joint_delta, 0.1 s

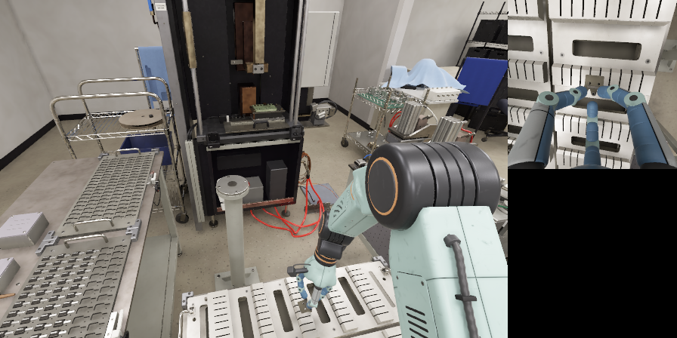R joints 11 34 109 17 41 0, 412 -43 850, -14 20 -97, 89 -41 -21, 19, tips 0 -18 146, 15 9 146, -15 9 146. Torso joints 279. Base. Camera 60 193 1550, 82 -16 -54, -19 -98 0

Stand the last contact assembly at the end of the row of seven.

R541521477577555244495t500502499i496498499m504498499 B500500500
